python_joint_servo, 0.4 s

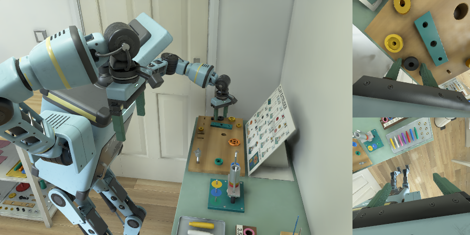R joints 22 141 38 101 149 -102 37, 328 -281 509, 0 0 -100, 0 -100 0, 110. L joints 91 81 -83 86 -92 76 -39, 427 578 42, -1 0 -100, -70 -71 1, 49. Torso joints 440. Base. Camera 633 -846 904, -27 81 -52, 95 30 -2
right.servo_j([0.376, 2.466, 0.662, 1.756, 2.596, -1.789, 0.644])
right.gripper.move(0.110)
left.servo_j([1.585, 1.418, -1.440, 1.509, -1.612, 1.323, -0.688])
left.gripper.move(0.049)
torso.move(0.440)
base.move(0.000, 0.000, 0.000)

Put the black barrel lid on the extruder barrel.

left.servo_j([1.581, 1.416, -1.442, 1.508, -1.612, 1.318, -0.688])
left.gripper.move(0.009)
